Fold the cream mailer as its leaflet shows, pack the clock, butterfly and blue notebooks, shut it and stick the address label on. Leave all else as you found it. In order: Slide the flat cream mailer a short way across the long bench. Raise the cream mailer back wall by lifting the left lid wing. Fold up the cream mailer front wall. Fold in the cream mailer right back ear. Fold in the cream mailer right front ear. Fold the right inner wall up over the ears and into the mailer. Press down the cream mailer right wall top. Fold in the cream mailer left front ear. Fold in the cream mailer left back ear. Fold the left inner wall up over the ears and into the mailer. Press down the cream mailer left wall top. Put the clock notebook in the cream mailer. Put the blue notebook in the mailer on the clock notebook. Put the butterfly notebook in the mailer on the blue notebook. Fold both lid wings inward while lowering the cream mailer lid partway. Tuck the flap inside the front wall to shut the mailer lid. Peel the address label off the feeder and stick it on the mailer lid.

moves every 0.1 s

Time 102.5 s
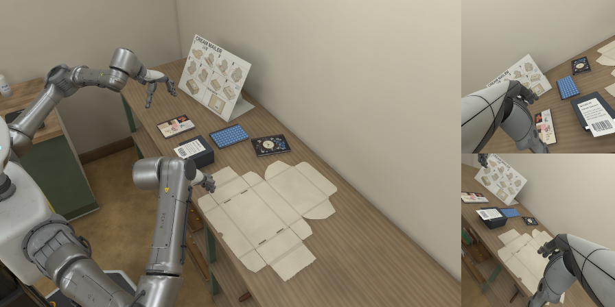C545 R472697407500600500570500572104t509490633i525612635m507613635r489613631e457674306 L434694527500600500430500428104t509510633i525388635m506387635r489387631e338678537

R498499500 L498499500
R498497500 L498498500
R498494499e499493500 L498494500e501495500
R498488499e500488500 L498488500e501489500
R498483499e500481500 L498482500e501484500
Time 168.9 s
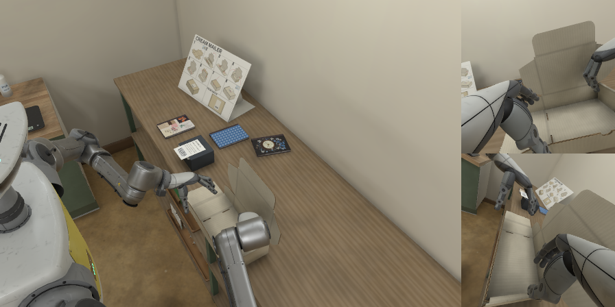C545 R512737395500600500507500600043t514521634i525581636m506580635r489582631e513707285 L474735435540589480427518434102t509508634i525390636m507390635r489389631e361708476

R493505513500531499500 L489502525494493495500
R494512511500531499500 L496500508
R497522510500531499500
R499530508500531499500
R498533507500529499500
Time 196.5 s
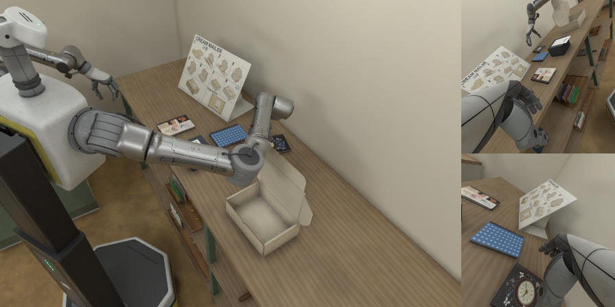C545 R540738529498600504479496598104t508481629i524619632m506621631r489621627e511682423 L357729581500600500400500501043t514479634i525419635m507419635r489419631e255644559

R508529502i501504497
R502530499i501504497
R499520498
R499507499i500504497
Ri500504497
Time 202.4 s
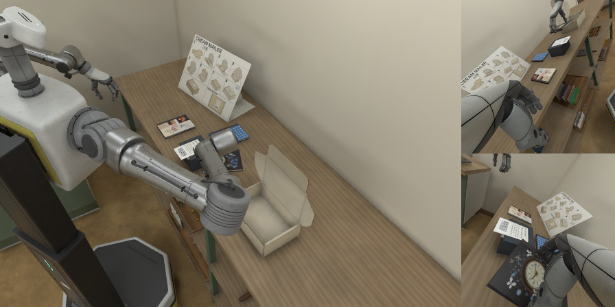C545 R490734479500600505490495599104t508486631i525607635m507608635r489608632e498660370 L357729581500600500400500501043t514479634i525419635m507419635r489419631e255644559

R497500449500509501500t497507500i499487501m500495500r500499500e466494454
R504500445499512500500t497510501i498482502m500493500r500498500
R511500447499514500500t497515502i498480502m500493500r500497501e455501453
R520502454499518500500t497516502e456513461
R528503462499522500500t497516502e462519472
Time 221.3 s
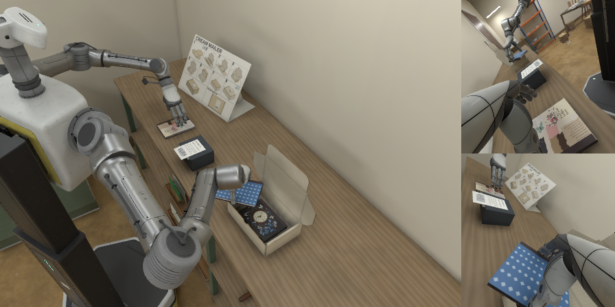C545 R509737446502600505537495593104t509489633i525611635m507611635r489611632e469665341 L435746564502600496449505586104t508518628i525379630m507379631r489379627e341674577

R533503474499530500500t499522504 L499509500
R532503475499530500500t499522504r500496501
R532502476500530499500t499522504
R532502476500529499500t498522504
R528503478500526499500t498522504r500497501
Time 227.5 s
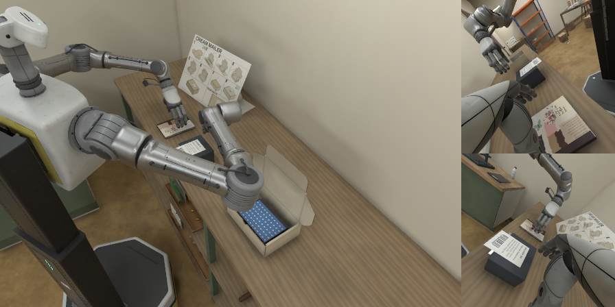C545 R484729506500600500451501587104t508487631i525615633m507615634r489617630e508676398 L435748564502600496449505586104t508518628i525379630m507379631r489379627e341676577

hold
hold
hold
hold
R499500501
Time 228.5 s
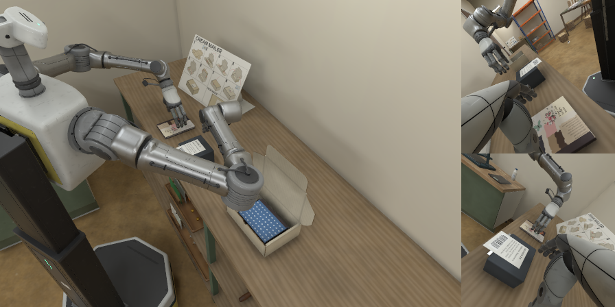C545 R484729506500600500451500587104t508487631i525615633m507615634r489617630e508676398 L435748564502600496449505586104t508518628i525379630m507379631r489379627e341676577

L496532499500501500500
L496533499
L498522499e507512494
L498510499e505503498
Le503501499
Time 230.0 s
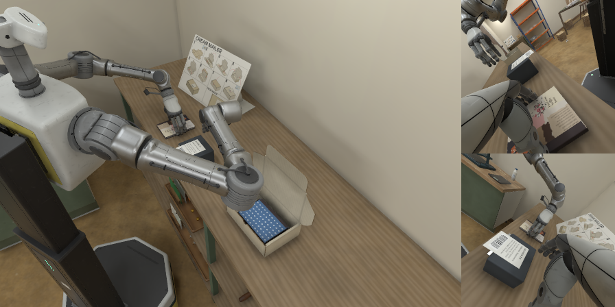C545 R484729506500600500451500587104t508487631i525615633m507615634r489617630e508676398 L434760564502600496449504586104t508512632i525388635m507389635r489389631e342682574

L499494499t500477504i499513503m500506500
L499487499t500477504
L499478499t500478504
L498472500t500478504
L498469500t500478504i500512503
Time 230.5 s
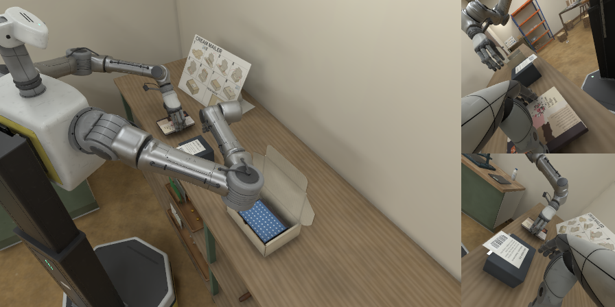C545 R484729506500600500451500587104t508487631i525615633m507615634r489617630e508676398 L434752564502600496449504586104t509511632i525388635m507389635r489389631e341678576

L498472499500500500500t499478504e499484505
L499482499t499478504
L499493499t499478504
L499498500t499478504
Lt499478504
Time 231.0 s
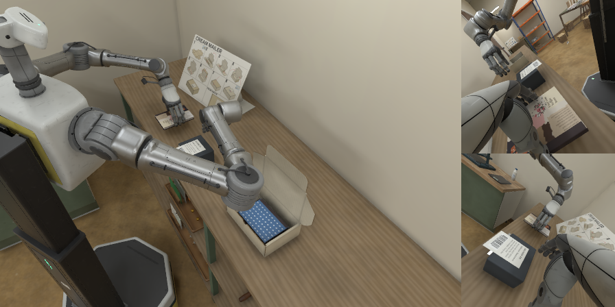C545 R484729506500600500451500587104t508487631i525615633m507615634r489617630e508676398 L434745564502600496449504586104t509511632i525388635m507389635r489389631e340674577

L498495500t499478504r500505501
L495479500500498500500t499478504
L490464501500494500500t499478504
L476469504500485500500t499478504e463479510
L462484507500477500500t499478504e445483509
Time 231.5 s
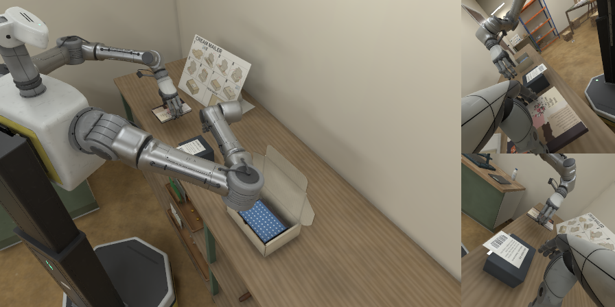C545 R485729506500600500451500587104t508487631i525615633m507615634r489617630e508676398 L430735565502600497441504580104t509511632i525388635m507389635r489389631e331667580

L453493509500473500500t499478504e439483506
L452495509500472501500t499478504e439484501
L453496508500471501500t499478504i499512503e440487496
L454496507499471500500t499478504e444490492
L454496507499471500500t499478504
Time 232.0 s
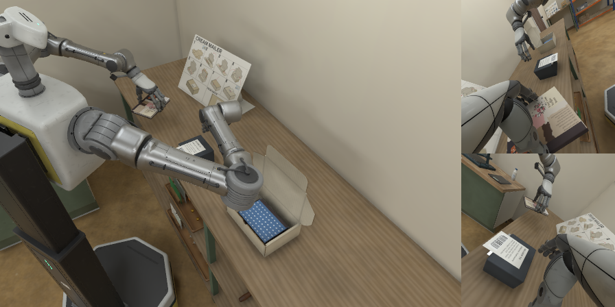C545 R484729506500600500451500587104t508487631i525615633m507615634r489617630e508676398 L406732570502600499409502541104t509511632i525388635m507389635r489389631e299659581

L454496508500471500500t499478504
L454497508500471501500t499478504
L454496508500471501500t499478504
L454496508500471501500t499478504
L455496508500471501500t499478504
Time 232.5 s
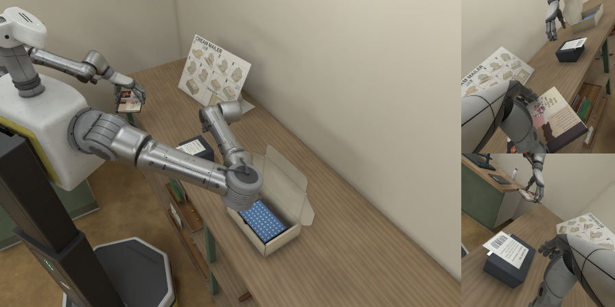C545 R484729506500600500451500587104t508487631i525615633m507615634r489617630e508676398 L383730575501600500401501488104t509511632i525388635m507389635r489389631e271660570

L455497508500471501500t499478504
L455497509500472501500t498478504
L454496509500471501500t498478504
L457496508500473501500t498478504
L473498505501483501500t498478504
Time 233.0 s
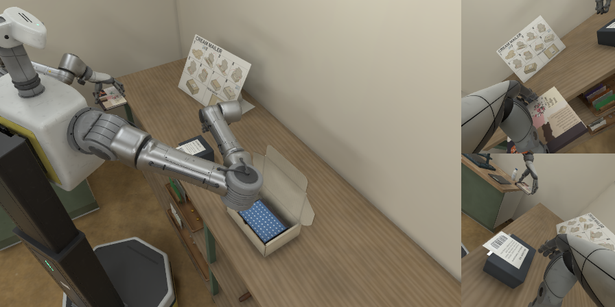C545 R484729506500600500451500587104t508487631i525615633m507615634r489617630e508676398 L359729580501600500420500441104t509512632i525388635m507389635r489389631e252657557

Lt498478504
L500500500500499501500t498478504
Lt498478504
Lt498478504
Lt498478504 B498496497
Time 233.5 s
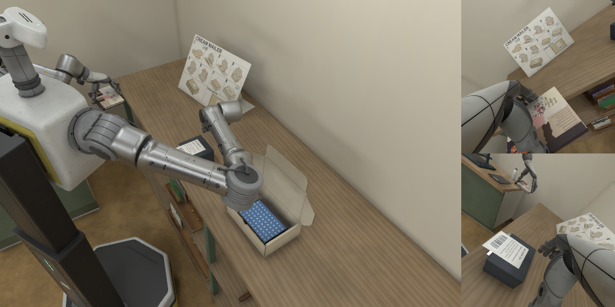C545 R484729506500600500451500587104t508487631i525615633m507615634r489617630e508676398 L357729581500600500423500436104t509512632i525388635m507389635r489389631e251657556

Lt498478504 B495488492
Lt498478504 B491479487
R503500496 Lt498478504 B488470481
Lt498478504 B484462476
Lt498478504m500506501 B481455471
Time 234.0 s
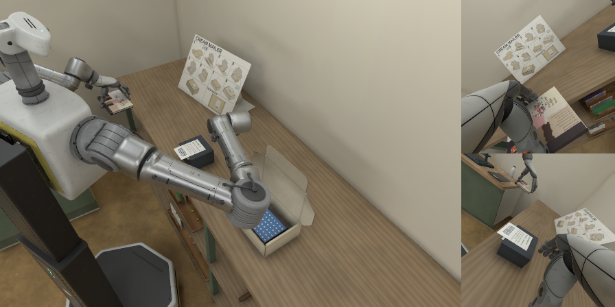C545 R495729489500600500455500589104t508487631i525615633m507615634r489617630e514676379 L372729570500600500420500440104t509512632i525388635m507389635r489389631e266657551

Lt498478504 B478449467
Lt498478504 B476444463
L499498498t498478504 B474440461
Lt498478504 B472436459
Lt498478504 B471434458
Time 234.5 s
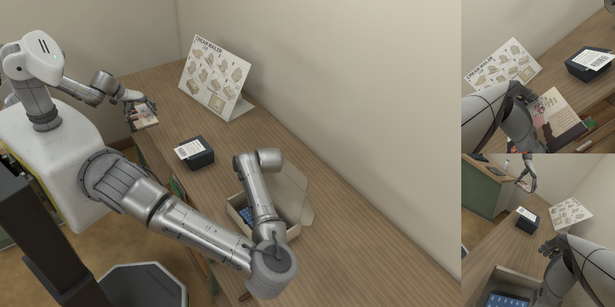C545 R519729443500600500468500595104t508487631i525615633m507615634r489617630e523676332 L408729540500600500412500452104t509512632i525388635m507389635r489389631e299657535

Lt497478504 B471434457
Lt497478504 B471435457
Lt497478504 B472437459
Lt497478504 B474440461
Lt497478504 B476444464
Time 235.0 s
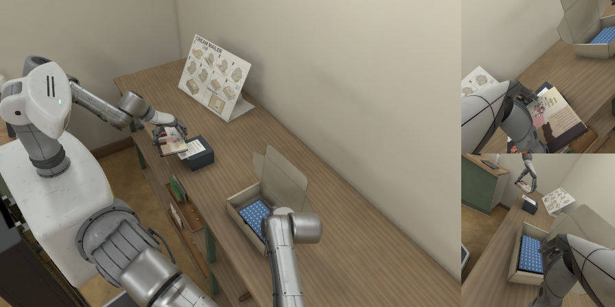C545 R539729388500600500482500598104t508487631i525615633m507615634r489617630e525676278 L444729500500600500406500466104t509512632i525388635m507389635r489389631e335657513

Lt497478504 B478450467
Lt497478504 B481456471
Lt497478504 B484463476
Lt497478504 B488471482
Lt497478504 B492479487
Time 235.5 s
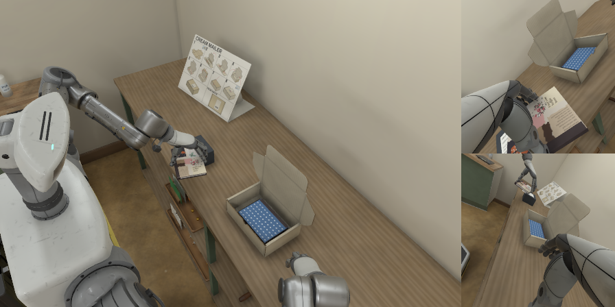C545 R547729350500600501492499600104t508487631i525615633m507615634r489617630e522676243 L463728472500600500403500475104t509512632i525388635m507389635r489389631e356657495

Lt497478504 B495488492
Lt497478504r500506501
Lt497478504
Lt497478504
Lt497478504i500511503
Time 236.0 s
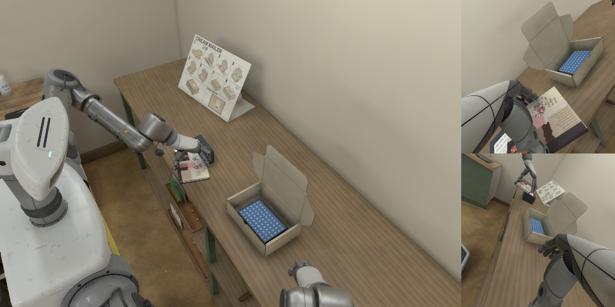C545 R547729346500600500493500600104t508487631i525615633m507615634r489617630e522676238 L465729469500600500403500476104t509512632i525388635m507389635r489389631e359657492

Lt497478504
Lt497478504
Lt497478504
Lt497478504
Lt497478504
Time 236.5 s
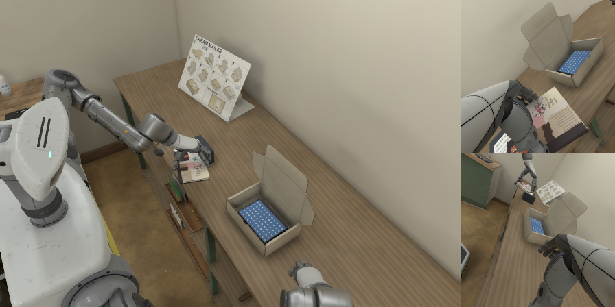C545 R547729346500600500494500600104t508487631i525615633m507615634r489617630e522676238 L465729468500600500403500476104t509512632i525388635m507389636r489389631e359657492

Lt497478504
L501499498t497478504
L516501489500497500500t497478504
L533504478500495499500t497478504
L544505472501494499500t497478504
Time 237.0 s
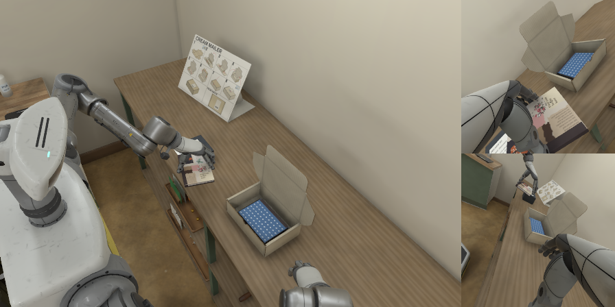C545 R547729346500600500494500600104t508487631i525615633m507615634r489617630e522676238 L472730464500600500404500473104t509512632i525388635m507389636r489389631e367665494

L546506470501493499500t497478504
L546505469501493499500t497478504e563538497
L545505470501493499500t497478504
L544504470501493499500t497478504
L544505470501493498500t497478504
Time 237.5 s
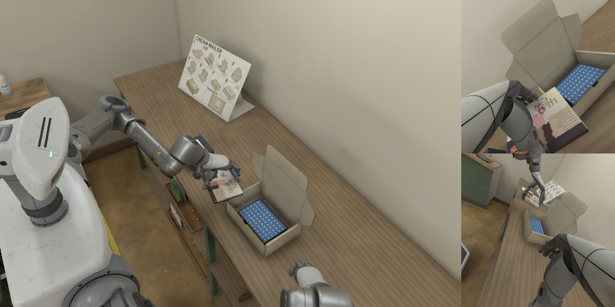C545 R547729346500600500493500600104t508487631i525615633m507615634r489617630e522676238 L496734449501600501408501461104t509512632i525388635m507389636r489389631e399685491

L544505471501494498500t497478504
L544506471500494499500t497478504e557518477
L544505471500493499500t497478504e555514474
L544505471501493498500t497478504e552513471
L544505472501493498500t497478504e550511468
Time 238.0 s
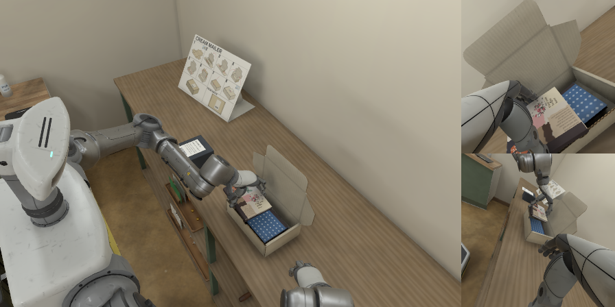C545 R547729346500600500494500600104t508487631i525615633m507615634r489617630e522676238 L520737434502600502414503450104t509512632i525388635m507389636r489389631e428694478

L542505473501494498500t497478504i499511503e546508467
L527502482500496499500t497478504
L510500493t497478504m500505501
Lt497478504
Lt497478504m500504500
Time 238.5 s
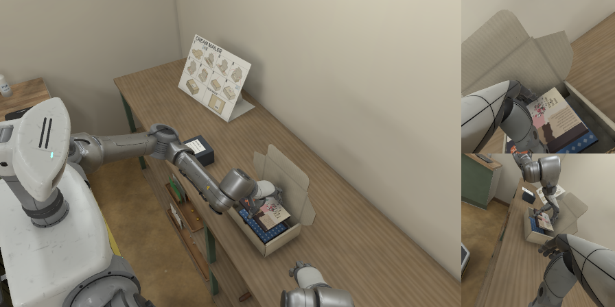C545 R547729346500600500493500600104t508487631i525615633m507615634r489617630e522676238 L532739426503600502417504444104t508512632i525388635m507389636r489390631e440697468

L498499501500500499500t497478504
Lt496478504m500505500
L498504500t496478504
L497515499500501500500t496478504
L496523498t496478504
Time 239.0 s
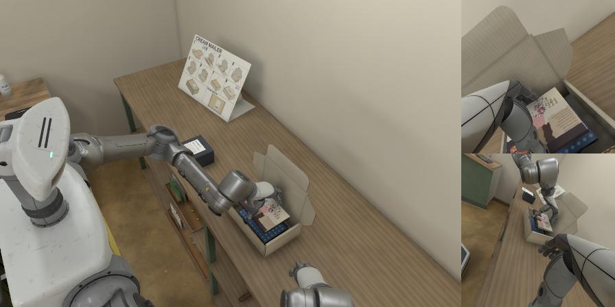C545 R547729346500600500494500600104t508487631i525615633m507615634r489617630e522676238 L531742426504600502417504445104t508512632i525388635m507390636r489390631e439698468

L497524499t496478504
L497520499t496478504
L497516500t496478504e498505498
L497511500t498488503i500506502m500502500r500503501
L498505500t500499500i500501500m500501500r500501500
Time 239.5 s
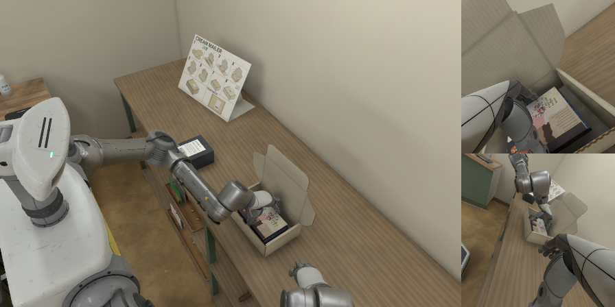C545 R547729346500600500494500600104t508487631i525615633m507615634r489617630e522676238 L531752425504600502417504445104t508513632i525388635m507390636r489390631e437703466

Lt500500499i500499500m500499500r500499500
Lm500499500r500499500
Lt500500499i500498499m500498500r500498500
Lt500501500i500497499r500498500
Lt500502499m500498499
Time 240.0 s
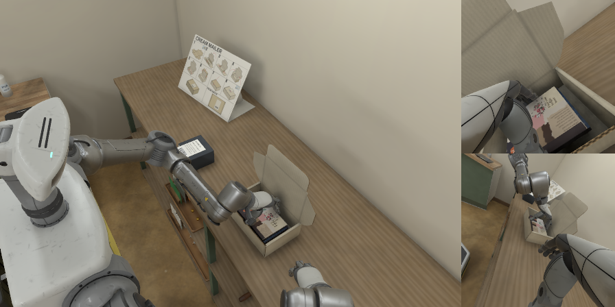C545 R547729346500600500493500600104t508487631i525615633m507615634r489617630e522676238 L531752425504600502417505445104t508514631i525387635m507388636r489388631e437703466

Li500497498
Li500499499
Lt500503499i500500499
Li500496498
R497496508501495499500t500503502i500498502m500497502r500495501 L498493500t500503499
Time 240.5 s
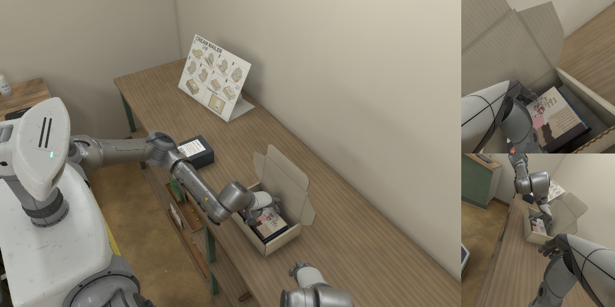C545 R547729346500600500493500600104t508487631i525615633m507615634r489617630e522676238 L531753425504600502417504445104t508514630i525387634m507387635r489387631e437703466

R495490524504485498500t501506502i500495502m500493501r500491501 L498481500i501495497
R493484539506476496500t501509502i500491502m500490501r500489501 L496468499i500501500m500502500r500503500
R492481546507472496500t502510501i500490501m500490500r500489500 L492459497500501500500t500502500m500506501r500507500e506482509
R491481548507471496500t501506500i500491500m500490500r500490500 L486459500501507499500m500509501r500509500
R491481548508470496500t501505500i500491500m500490500r500490500 L481469509503518498500i500497499m500511500r500510500
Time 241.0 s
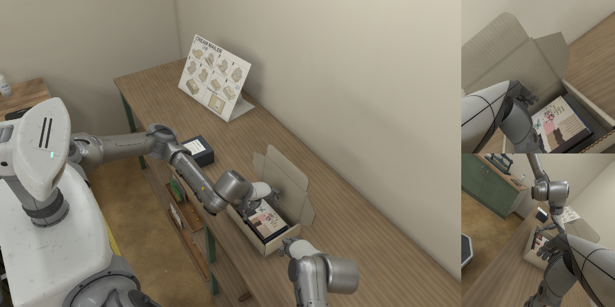C545 R545722365504599511454492589087t510499634i525602635m506602635r489601631e532682255 L528737424505600503415506448104t508516630i525392636m507392635r489394631e438697470

R492481547508470495500t501506500i500491500m500489500r500490500 L477479518504527497500m500511500r500510500
R493481545507472495500t501508500i500490500m500489500r500489500 L476483523504530496500m500511500r500511500
R496482540507474496500t502510500i500490500m500489500r500489500 L475483523504531495500m500510500r500511500e451468535
R500485531506477497500t502510500i500489500m500495500r500495500 L476483522504531495500m500510500r500511500
R505487523505480497500t502511500i500495500m500495500r500496500 L476484521503531496500m500511500r500505500
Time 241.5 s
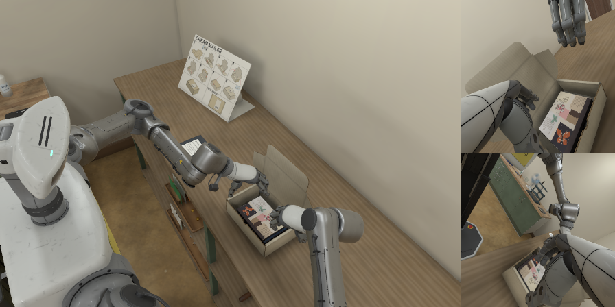C545 R543713387502597525417487554059t512511634i525587635m506586635r489585631e542684282 L517728435515599507401515498100t508516630i524390636m507410635r489411631e416682488

R508489516505482497500t501505500i500496500 L476484522503531496500t500486504i500504501m500501500r500492500
R510490513505483497500t501504500m500497500 L476483522504531496500t500496502i500498500m499500500r500501500
R510490512504484497500t500501500m500499500 L476484522504531496500t501496502i500500499m500502500r500505500
R510490512503485497500t500510499i500494499m500497499 L478485521503529496500t500497501i501502499m500505500r500505500
R508492510503488498500t500501500i500499500m500499500 L483486518502525497500t501492501i500507500r500504500
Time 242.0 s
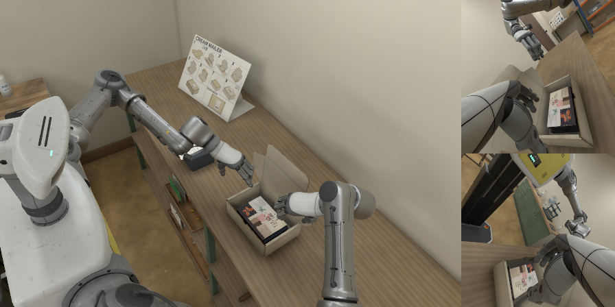C545 R548708395497594533404488525047t513519634i525581635m506582635r489583631e545681297 L506720446524597503416519552088t509509633i525393636m507416635r489414631e396657497

R507493508503490498500t500505500i500498500m500498500 L486488515502521498500t502490501i500509500r500503500
R507494507502490498500t499497501i500503501m500501501 L490489513502518498500t502490500i500510500
R506494506502491498500i500502500m500501500 L493490512502515498500t502491500i500510500e512452494
R505495506502492498500 L496491509502513498500t501491500i500510500
R505495505502493498500 L496493505502514499500t502491500i500510500
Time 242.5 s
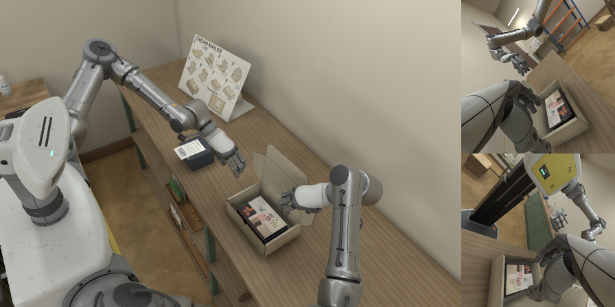C545 R552705400493593536401490507047t513519634i525582635m506582635r489583631e547678307 L501715453530595498438521576064t511493634i525409636m507418635r489417632e396633496

R504495505501493499500 L497493505502515499500t502490500i500504500
R502496503501496499500 L501491507503520498500t502490500i500504500
R500498501 L506490508503524497500t501496500i500504500
L511490505503526497500t500498500i500502500m500501500e526519499
L515490504503526497500t501486498i500509499m500504499
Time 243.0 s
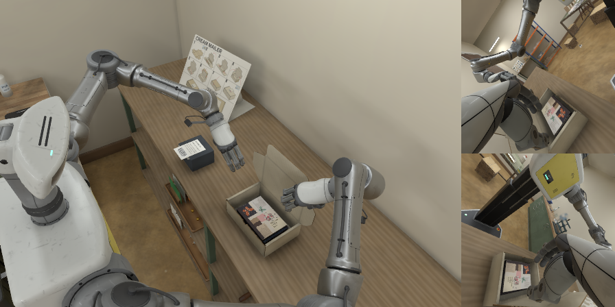C545 R553704402492592537400492501047t513519634i525582635m506582635r489583631e547677310 L503711456533594491471519594049t513482634i525417636m507418635r489417632e399643497

L516490504504526497500t500498500i500501500m500499500
L516490505504526497500i500499500m500499500
L515491505504526497500
L515491504504526497500e544507489
L516491504504525497500t500501500e544504485
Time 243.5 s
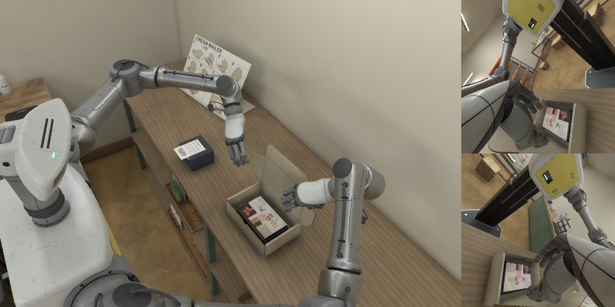C545 R553704401492592537400492501047t513519634i525582635m506582635r489583631e547677310 L511706458532593481518513597046t514480634i525418636m507418635r489417632e417649493

L515492503504523497500e543501486
L509496502503514498500
hold
hold
hold
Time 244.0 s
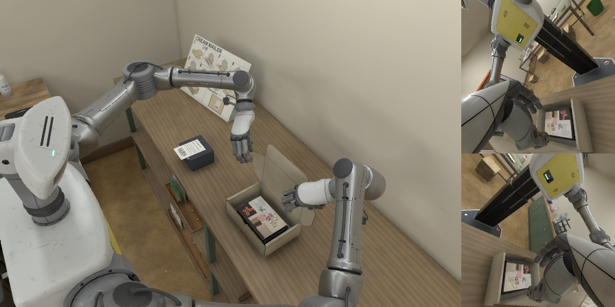C545 R554704401492592537400491501047t513519634i525582635m506582635r489583631e547677310 L515704459531592478539509592047t513481634i525418636m507418635r489417632e427648490

hold
hold
R499500498 L500500499
R499499497 L500500498
hold
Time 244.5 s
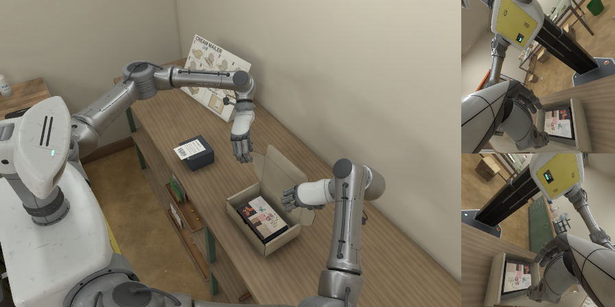C545 R554704401492592537400491501047t513519634i525582635m506582635r489583631e547677309 L516705459531592478539509592047t513481634i525418636m507418635r489417632e428648490

L499499499
hold
hold
Le505509497
Le504521497
Re500500504 L499499498e503534497
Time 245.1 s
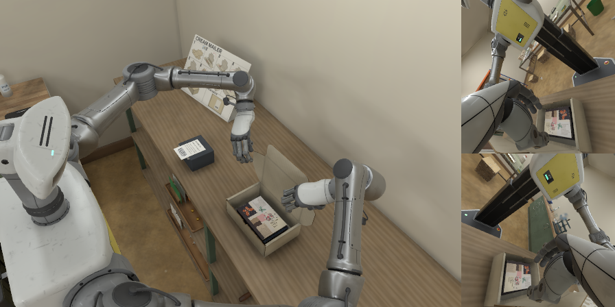C545 R554704401492592537400491501047t513519634i525582635m506582635r489583631e547677309 L516705459531592478539509592047t513481634i525418636m507418635r489417632e428649490

Le504546496
L499501500500500500500e505545493
Le507536491
Le509538488
Le511536486
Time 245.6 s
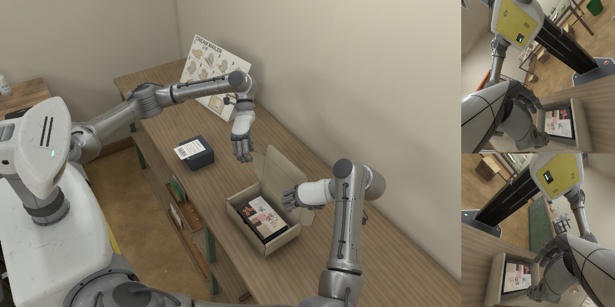C545 R554704401492592537400491501047t513519634i525582635m506582635r489583631e547677309 L516704459531592478539509591047t513481634i525418636m507418635r489417632e428670487

Le510526488
hold
hold
L498499499
hold
